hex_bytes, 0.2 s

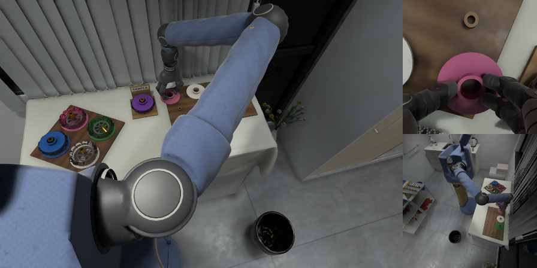R -99 964 824, -3 100 -2, -85 -3 -52, 35, tips 0 -29 176, 15 28 178, -15 28 178. Base. Camera 1908, 6 86 51, 100 -7 0

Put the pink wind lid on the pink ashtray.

7FF7FA7AF800800800DE2800800800800800800800800800800800800
